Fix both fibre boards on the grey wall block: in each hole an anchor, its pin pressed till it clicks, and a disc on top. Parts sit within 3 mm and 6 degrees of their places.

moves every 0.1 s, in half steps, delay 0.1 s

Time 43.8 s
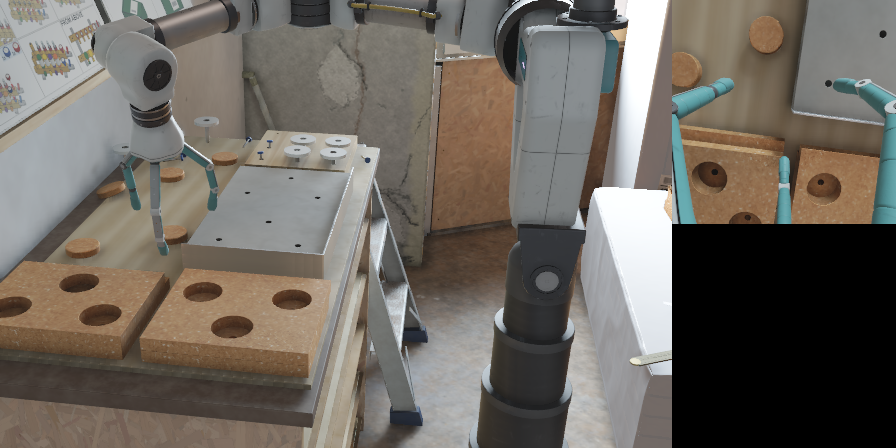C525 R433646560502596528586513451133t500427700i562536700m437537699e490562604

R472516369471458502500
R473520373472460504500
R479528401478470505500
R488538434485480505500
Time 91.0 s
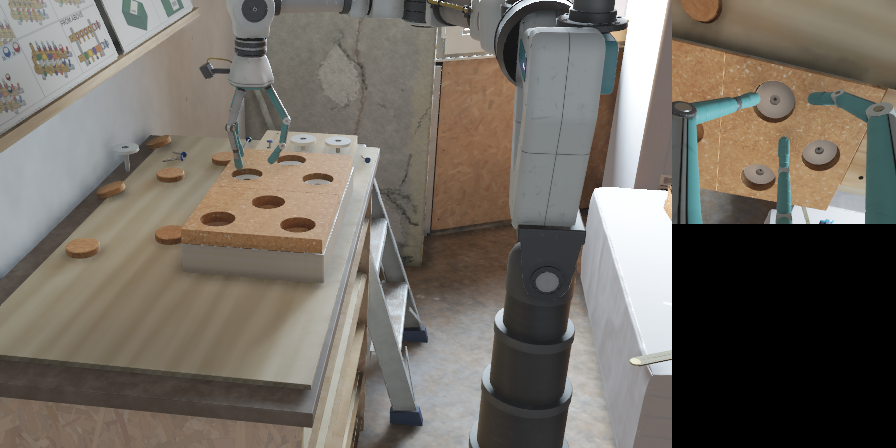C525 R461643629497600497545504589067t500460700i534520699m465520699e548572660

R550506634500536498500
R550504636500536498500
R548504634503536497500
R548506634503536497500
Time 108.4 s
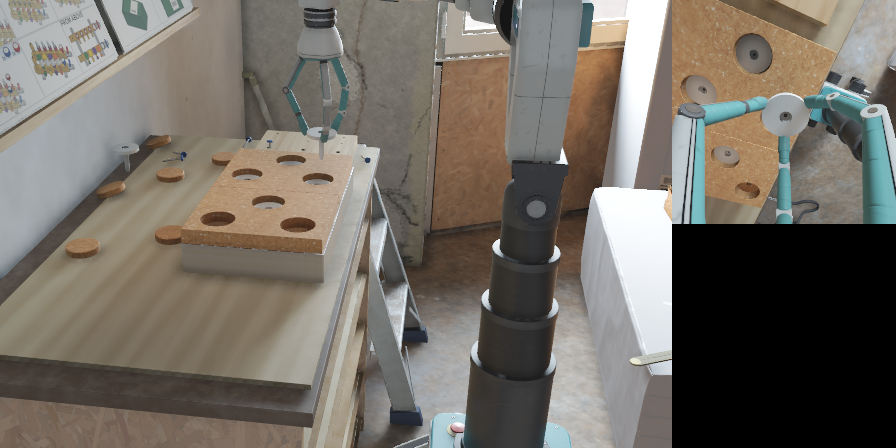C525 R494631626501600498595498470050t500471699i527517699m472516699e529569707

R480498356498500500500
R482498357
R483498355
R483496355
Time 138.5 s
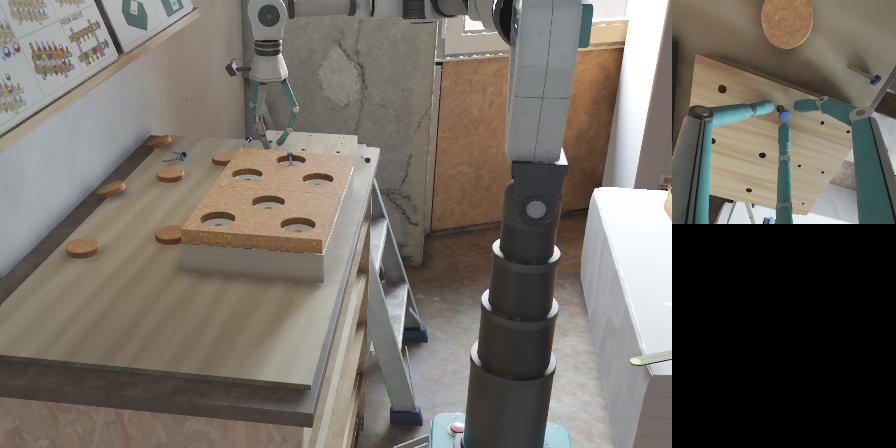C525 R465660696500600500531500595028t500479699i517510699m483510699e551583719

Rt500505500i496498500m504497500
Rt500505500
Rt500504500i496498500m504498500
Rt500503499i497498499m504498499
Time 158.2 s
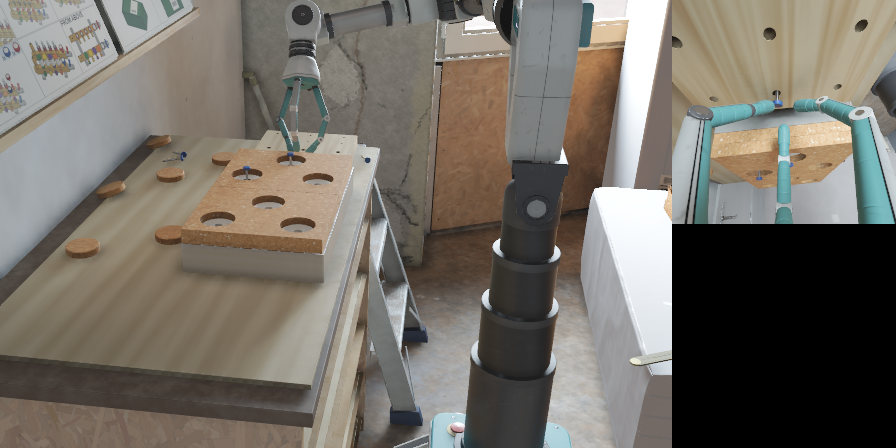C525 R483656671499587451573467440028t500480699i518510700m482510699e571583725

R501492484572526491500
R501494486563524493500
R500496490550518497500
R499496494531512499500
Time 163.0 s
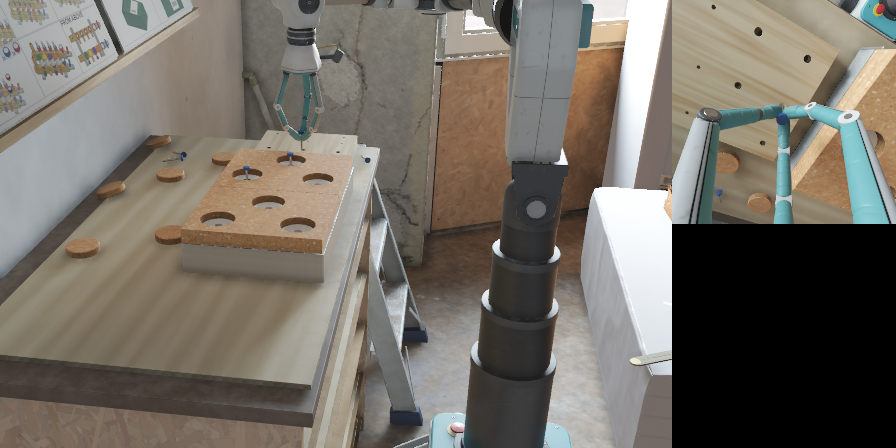C525 R484649673500600500480500402001t500491697i504503697m494503697e558578722

R514442438500456500500
R519458412500434500500i497497499m504496498
R524472393500420500500t500504499e451496479
R525478389500416500500i496497498m505496498
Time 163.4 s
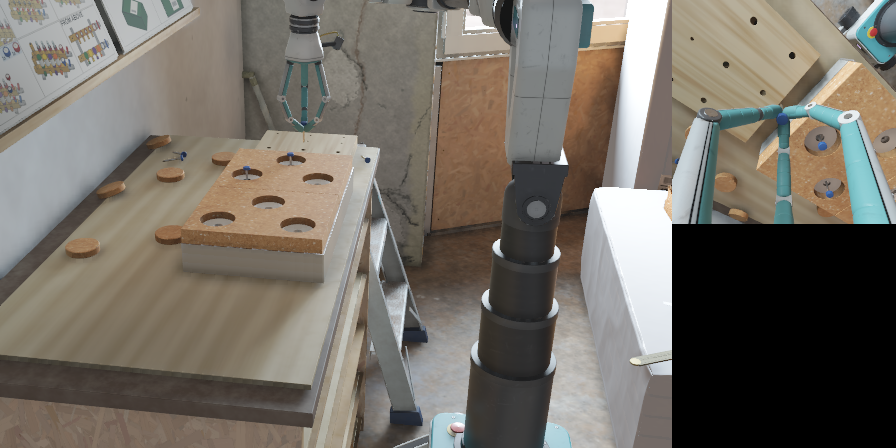C525 R486640662500600500508500400001t500491697i504503697m494503697e553577721

R525482387500416498500
R525488387500418498500t500506499i495496498m506495498
R525494387500418500500t500506498
R525498389498416500500t500507498i494496498
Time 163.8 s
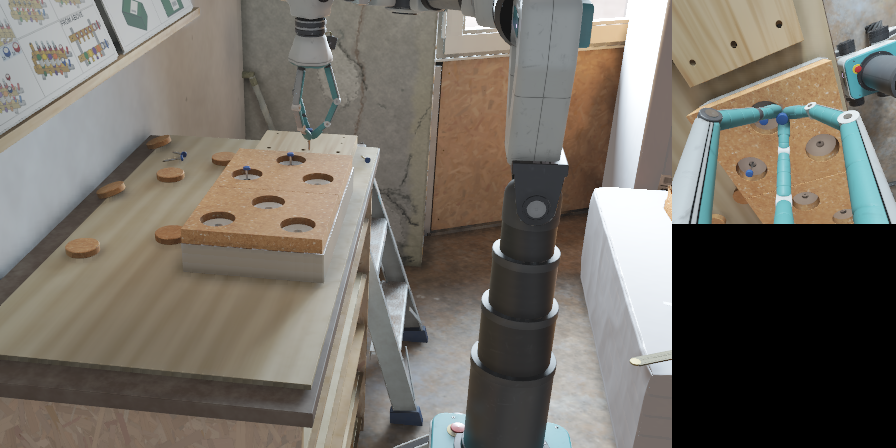C525 R490638643500600500556500417000t500491698i504502697m495503697e541577715

R525502389498416500500i494495498m507495497
R524506393498420500500
R519518412500436500500i494495497
R516528438500454500500m508494496e468512468
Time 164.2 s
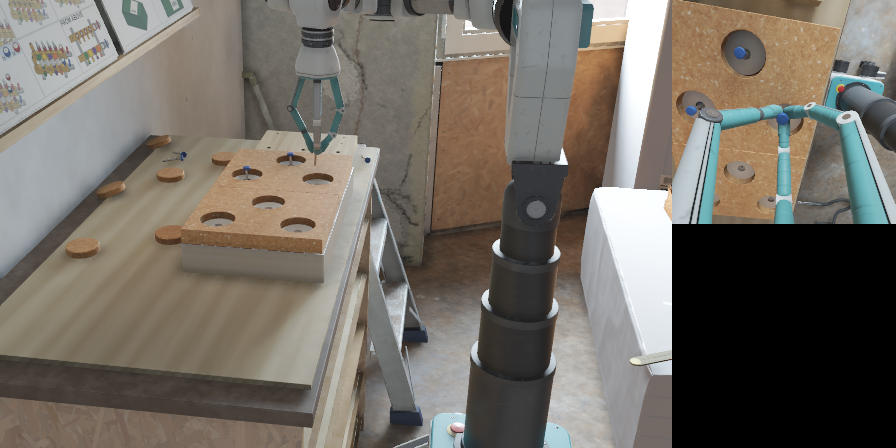C525 R493638626500600500587500450000t500491698i504502698m495503698e528579705

R509524467498476500500
R505512487498490502500
R503502497
hold
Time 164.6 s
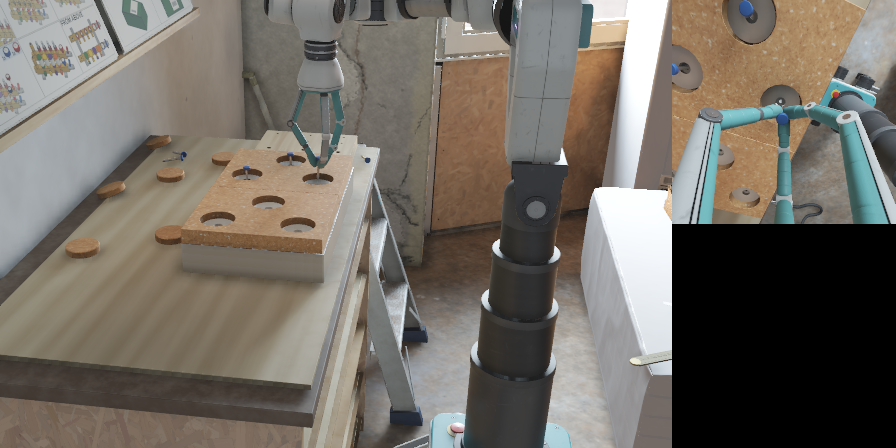C525 R495642618500600500595500469000t500491698i504502697m495503697e523581701

hold
R500508498
R500518498
R500524498
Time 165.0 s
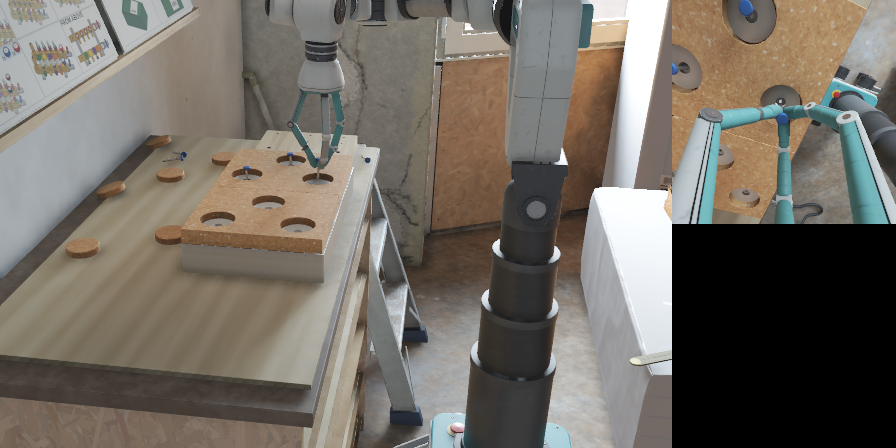C525 R495643618500600499595500469000t500491698i504502697m495503697e524581701

R500522498
R500514498502500500500
hold
hold
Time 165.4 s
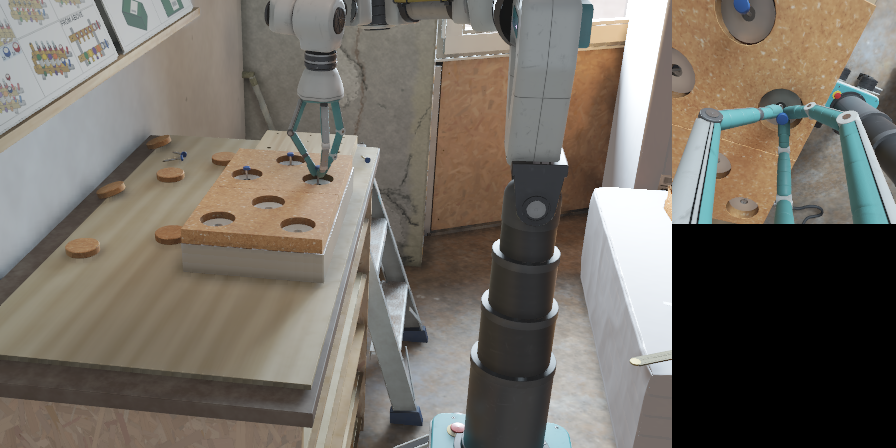C525 R494647618500600500595500469000t500491698i504502697m495503697e524583701

hold
R502506498
R500514498t500507497i494495497m507494497
R501514496
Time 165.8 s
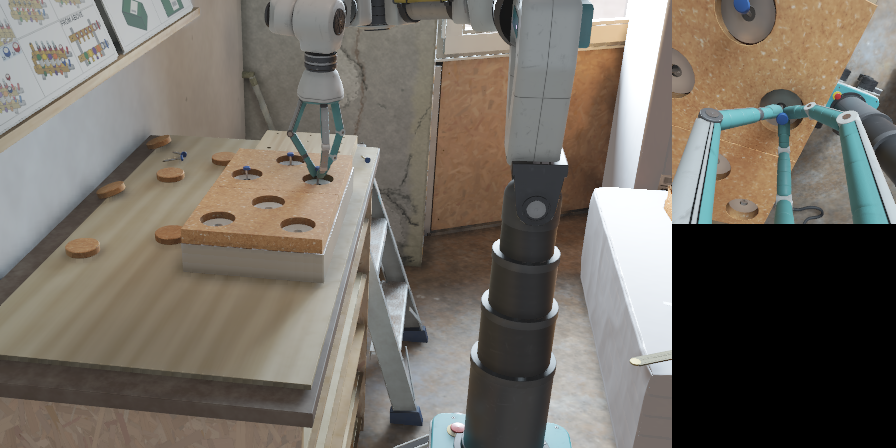C525 R494648618500600500595500469000t500491698i504502697m495503697e524583701

R501508496
hold
hold
R502498498
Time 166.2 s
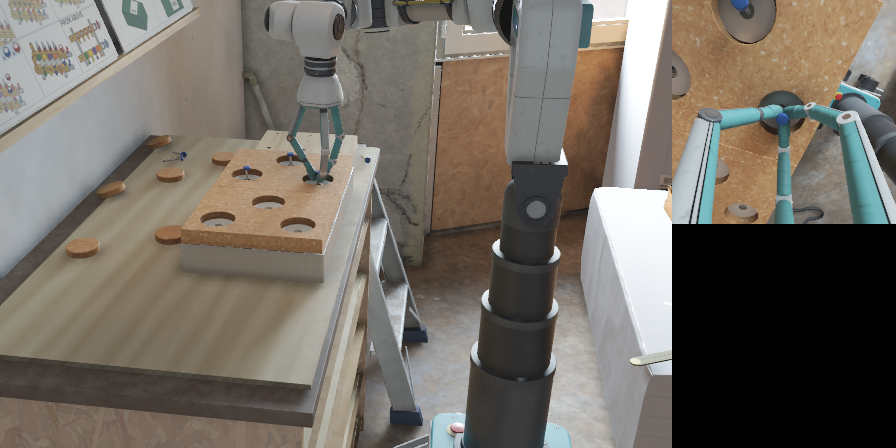C525 R494650618500600500595500469000t500491697i503502697m495503697e524584701

Rt500505499i496496498m505495498
Rt500502499i498499499m502498499
Rt500499500i501500500m499500500
Rt500499500i501501500m499501500
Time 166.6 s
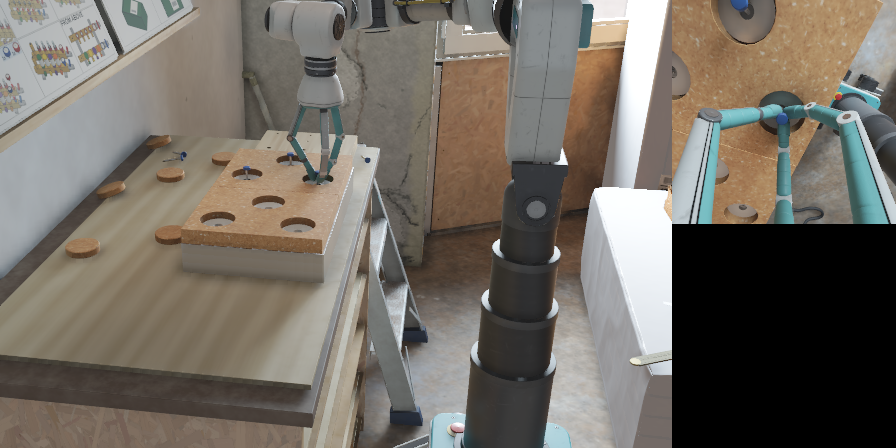C525 R494650618500600500595500469001t500490698i504502697m494503698e524584701

Rt500498500i502501500m498501500
Rt500498500i502501500m498501500
Rt500497500i503502500m497502500
Rt500497501i507504501m495503501
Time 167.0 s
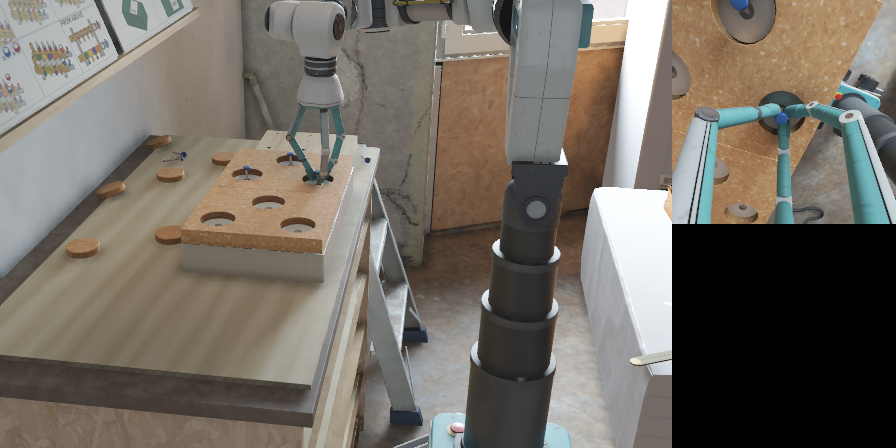C525 R494650618500600500595500469006t500488698i506504698m492504698e524584701

Rt500497501i507504501m495503501
Rt500497501
Ri503501501m498502501
Ri502501501m498501501
hold
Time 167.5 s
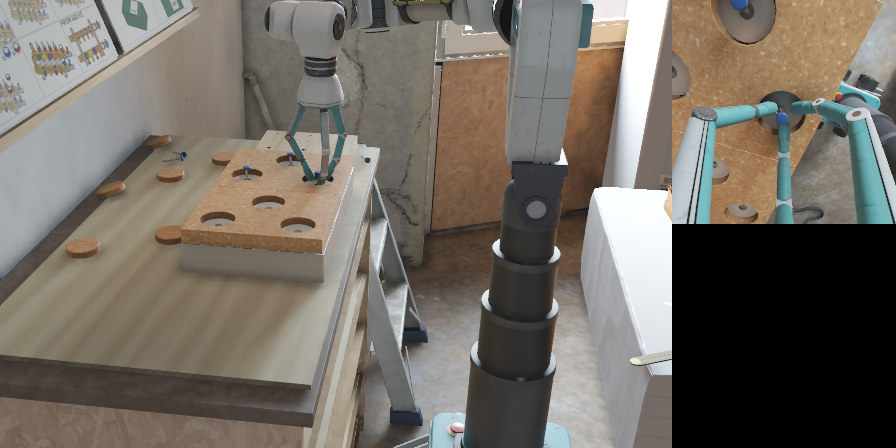C525 R494650618500600500595500469018t500484699i513508699m487507699e524584701

hold
R495472503500496500500
R485448513502490502500t500502500i498499500m503499500
R459438538507472508500t500503499i495497498m505497498
R437446564510456510500t500515495i480489492m520489492
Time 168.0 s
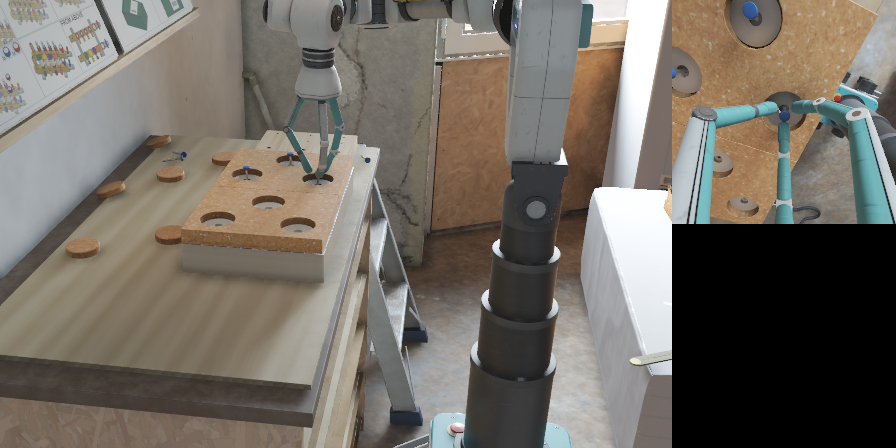C525 R493646619499600500596500471020t500484699i514508699m486508700e524583701

R418458582514444511500t500499500i499500500m501499500
R411466589516440512500t500508497i489494496m511494496
R406478590518438512500t500495503i506504503m493504503
R406490592520436513500
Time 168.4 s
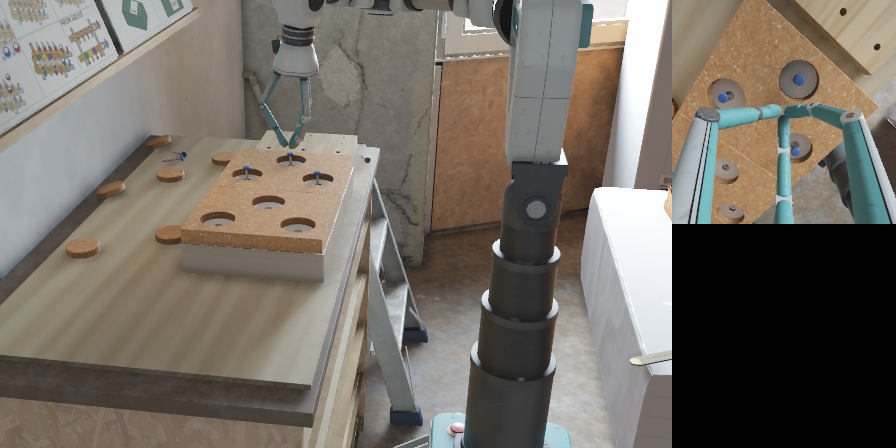C525 R478638634491599507599508506000t500492696i505502696m495502697e528576705

R406506592522436511500
R406518590522438511500
R409528588523438509500e521494517
R409534588525440508500
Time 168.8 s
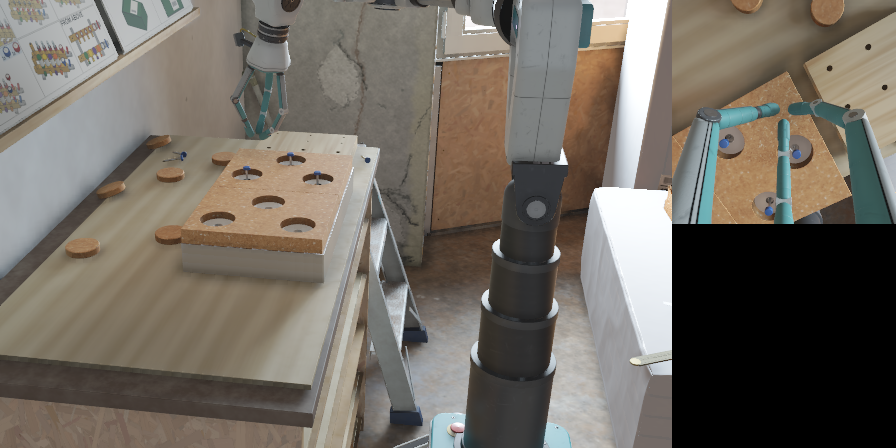C525 R462638650483598513591511540013t500487700i511506699m488506699e531574708

R410536591527440508500
R411538589527442506500
R409538588530442505500
R409540586530442505500
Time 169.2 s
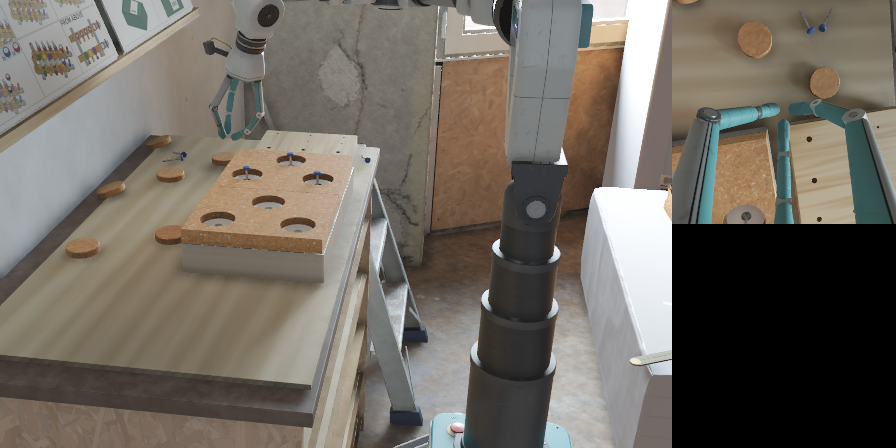C525 R443646669473594520567504574013t500487700i511506699m488506699e533574710

R409540586532442503500
R411540589532444503500
R411538589534446501500
R414538583534448501500
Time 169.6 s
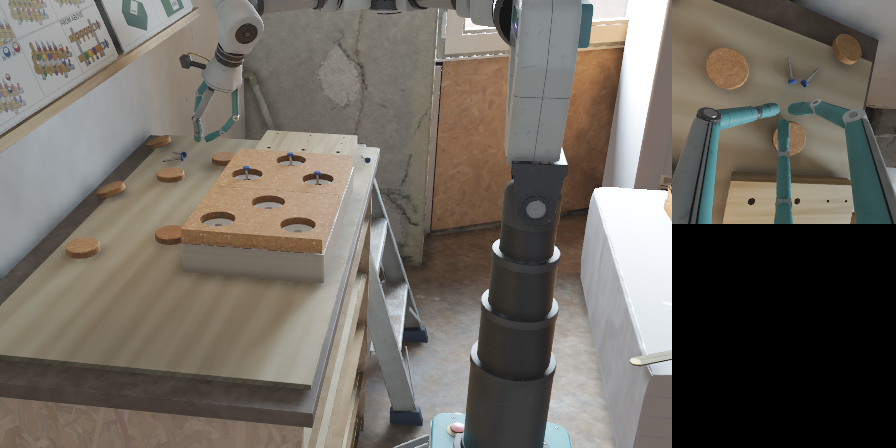C525 R426653685464589526538488592013t500487700i511506699m488506699e531575708

R425538563527460500500
R440536540518476502500
R466524517508488502500
hold
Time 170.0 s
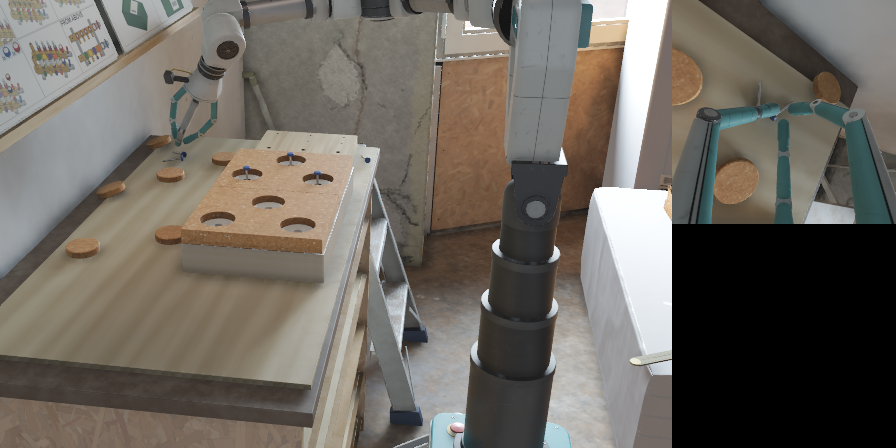C525 R414659697458586530518475595013t500487700i511506699m488506699e527578704

hold
R502496498
hold
R500498500
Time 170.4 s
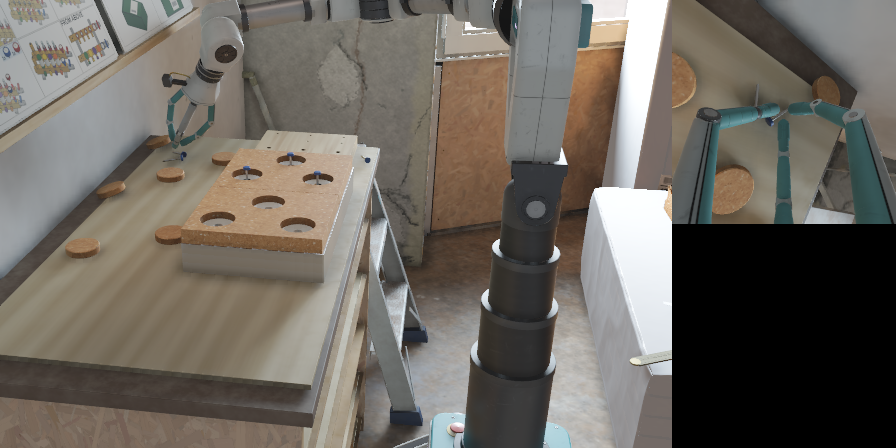C525 R412661698457585531516474595013t500487700i511506699m488506699e526579703

R498504510
R496512520
R496520520
R499522512
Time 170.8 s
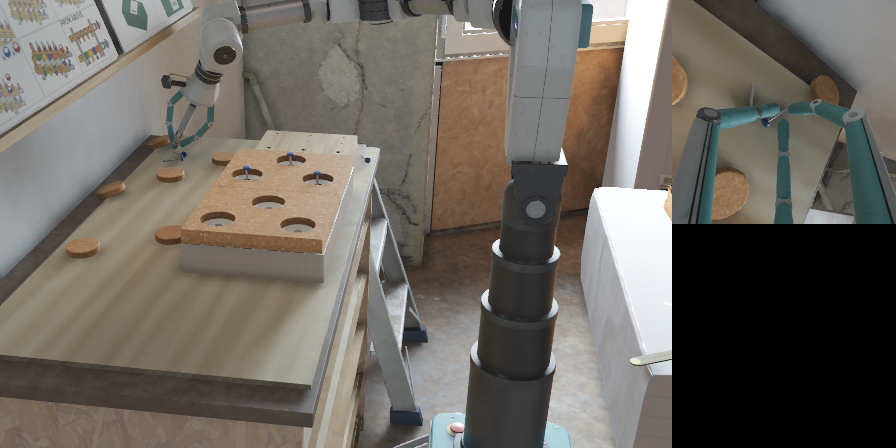C525 R411662699457585531516474595013t500487700i511506699m488506699e526580703

R501522504
R502520500
R502512500500498500500
R504504501500494500500
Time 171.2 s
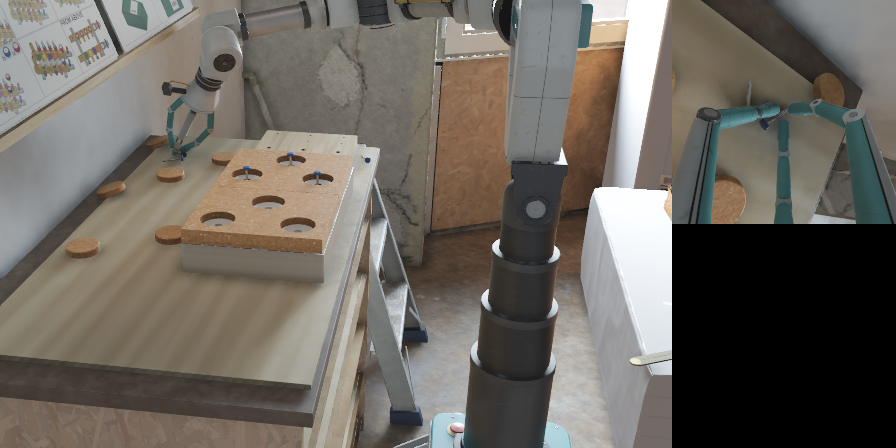C525 R411666701457585530516474595013t500487700i511506699m488506699e526582703

R506498501500490500500
R506500501500490500500t500499500
R506500501500490500500
R504500501502490500500
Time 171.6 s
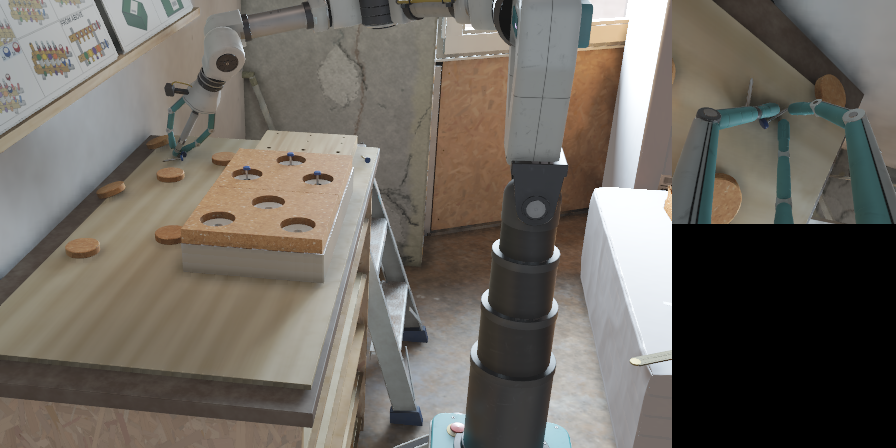C525 R411667702455585528511474596013t500487699i511506699m488506699e527582704

R504498501502488500500
R504498501500488500500
R505498503500490500500
R505498503500490500500
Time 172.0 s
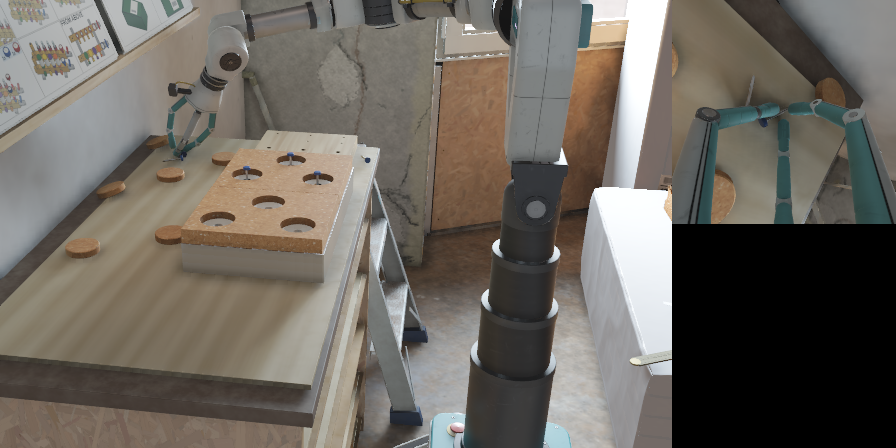C525 R411667702453585525505474596013t500487699i511506699m488506699e529582705

R504498501500490500500
R504498501500490500500t500499501
R504498501500490500500
R504500501500488500500
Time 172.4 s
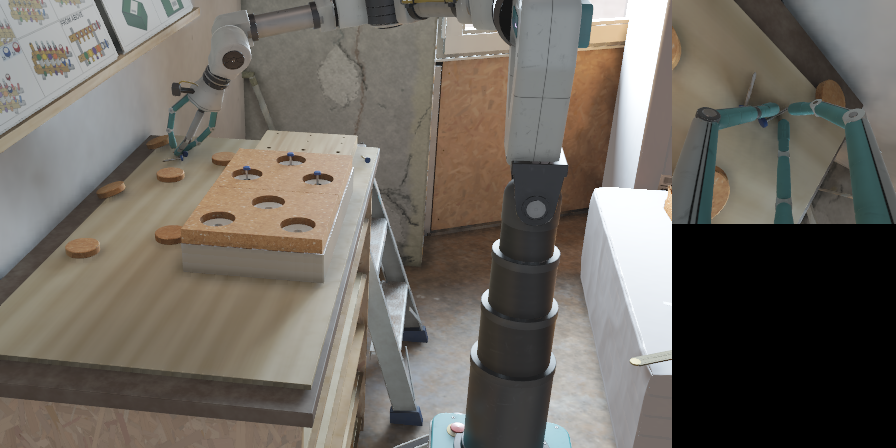C525 R411667702452585523500474597013t500487699i511506699m488506699e531583707

R503500503500488500500
R505500503500490500500
R505500503502492498500
R503500503502492498500
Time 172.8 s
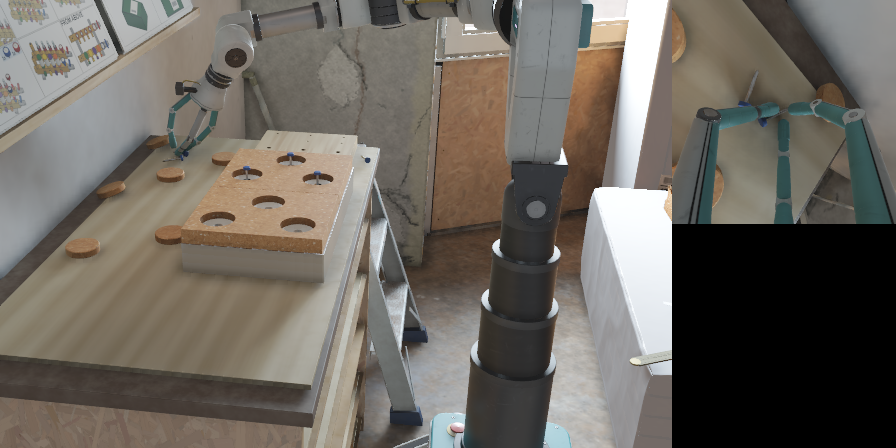C525 R411667703450585519493474596014t500486700i511506699m488506699e532583708

R503500503502490498500
R503500503500490500500
R503500503500490500500
R505500503500492500500
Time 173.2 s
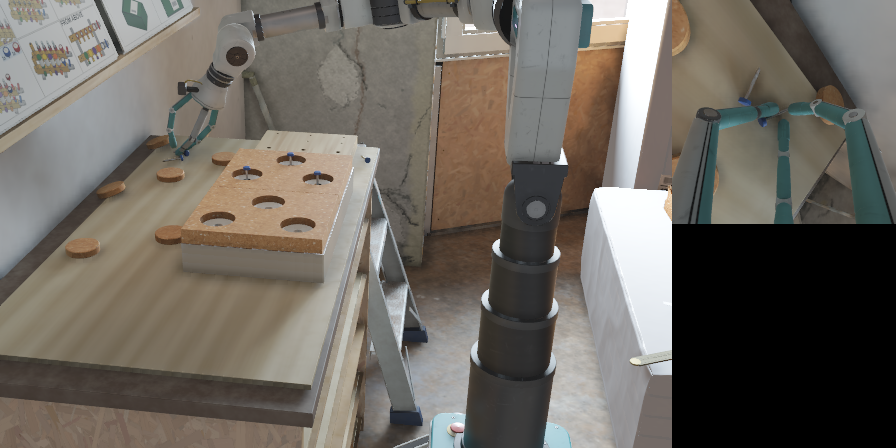C525 R412667703450585516487474596014t500486700i511506699m488506699e533583709

R505500503500492500500
R503500503500492500500t500500499
hold
hold
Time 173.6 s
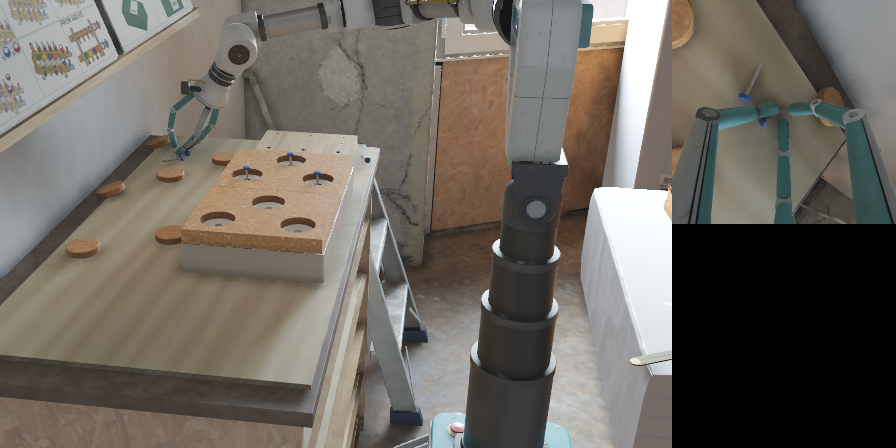C525 R412667703449585513482474595014t500486699i511506699m488506699e535584709

hold
R504498501t500502500i496498499m504498499
R505498505t500507498i490495497m510495497
R505498505t500512496i485491494m515492494
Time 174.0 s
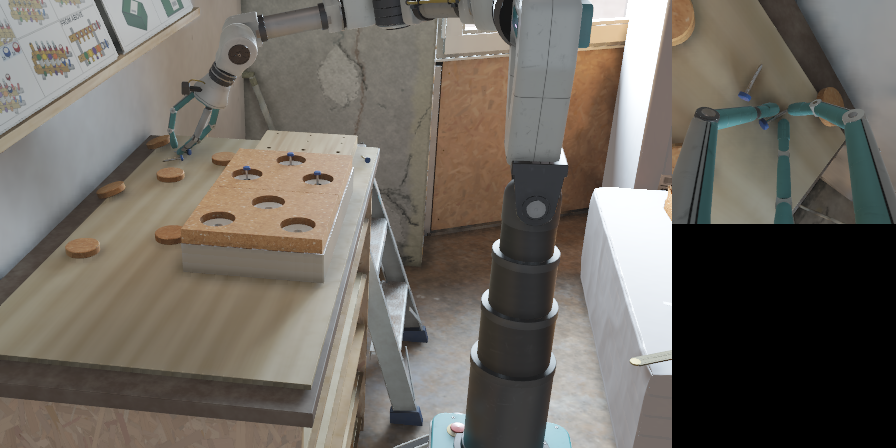C525 R412667704449585513481474595013t500487699i510506699m489506699e535584710

R504494501t500497501i505502501m496503501
R509478498
R517464498502502500500t500493502i508505502m492505502
R534456501500508500500t500494501i507504501m493504501
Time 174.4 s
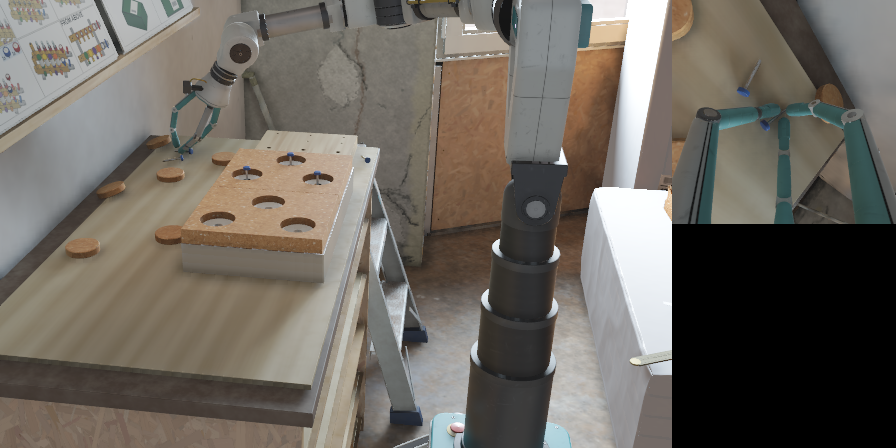C525 R413667705449585513481474595009t500488699i509505698m491505698e536584710

R550460505500514500500i504503501
R558466507500516500500e541472529
R556472506500516500500e536478524
R538482502
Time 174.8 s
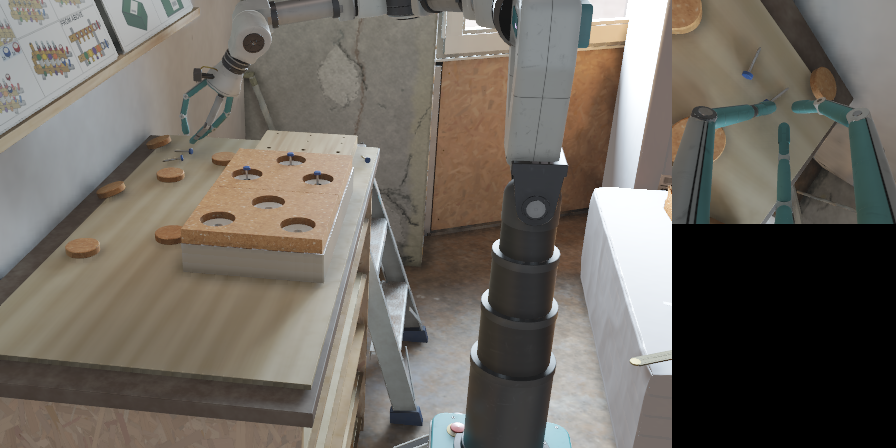C525 R420660706449585517488474596023t500482700i515509700m484509699e542579715

hold
R507496497
hold
hold
